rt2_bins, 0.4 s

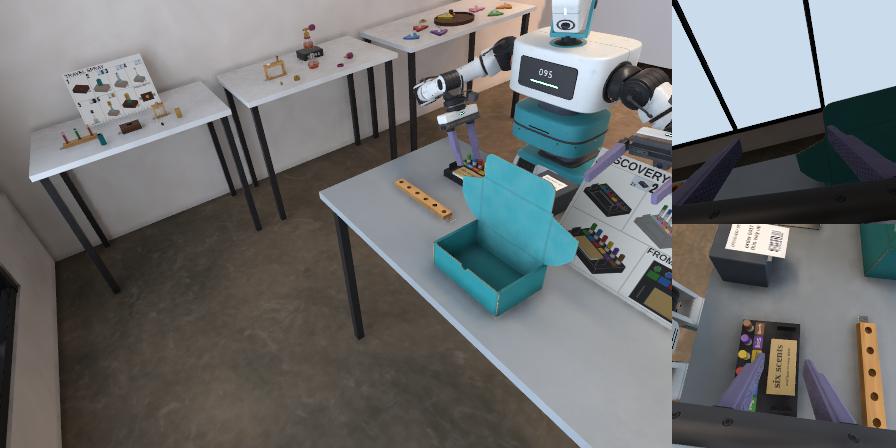R 377 -69 93, 2 42 -91, 100 -6 0, 58. L 481 472 307, 97 3 -23, 0 -99 -12, 128. Base. Camera 1302 870 875, -31 -72 -61, -86 49 -14

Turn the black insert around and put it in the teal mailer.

0 127 115 128 125 130 45 229 128 128 128 128 128 128 0 128 128 128
